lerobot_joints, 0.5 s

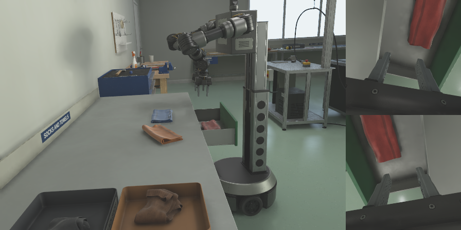R joints 78 6 -122 131 -70 -35 128, 284 -100 906, 5 7 -100, 99 -10 5, 48. L joints 78 10 -119 128 -69 -33 109, 305 100 907, 5 -8 -100, -99 10 -5, 48. Torso joints 868. Base. Camera 749 2006 1321, -11 -96 -27, -99 13 -5
{"right_j1.pos": 78.2, "right_j2.pos": 5.8, "right_j3.pos": -122.2, "right_j4.pos": 130.9, "right_j5.pos": -69.6, "right_j6.pos": -35.2, "right_j7.pos": 128.3, "right_grip.pos": 44, "left_j1.pos": 77.7, "left_j2.pos": 9.9, "left_j3.pos": -118.7, "left_j4.pos": 128.1, "left_j5.pos": -69.1, "left_j6.pos": -32.5, "left_j7.pos": 109.3, "left_grip.pos": 44, "t1.pos": 868.4, "forward.pos": 0.0, "left.pos": 0.0, "turn_left.pos": 0.0}

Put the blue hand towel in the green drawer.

{"right_j1.pos": 83.9, "right_j2.pos": 13.0, "right_j3.pos": -117.2, "right_j4.pos": 120.3, "right_j5.pos": -66.4, "right_j6.pos": -22.7, "right_j7.pos": 110.2, "right_grip.pos": 44, "left_j1.pos": 83.4, "left_j2.pos": 12.3, "left_j3.pos": -114.2, "left_j4.pos": 114.9, "left_j5.pos": -66.8, "left_j6.pos": -19.4, "left_j7.pos": 94.4, "left_grip.pos": 44, "t1.pos": 867.5, "forward.pos": 0.0, "left.pos": 0.0, "turn_left.pos": 0.0}
